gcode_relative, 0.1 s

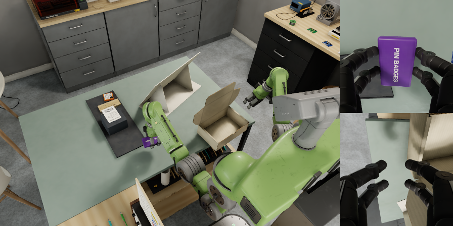R 511 -373 987, 26 25 -93, -11 97 23, 28, tips 18 -22 147, 18 21 147, -18 22 146, -18 -22 147. L 590 225 955, 9 -1 -100, -98 18 -9, 53, tips 19 34 147, 18 -34 146, -18 -34 147, -18 34 147. Base. Camera -147 569 2075, 57 -35 -75, -51 -86 1

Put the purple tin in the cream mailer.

T1 G91 G1 X0.0 Y0.0 Z0.0 A0.0 B0.0 C0.0 S28.0
T2 G91 G1 X-19.6 Y-20.9 Z3.1 A0.1 B0.0 C-3.8 S37.7
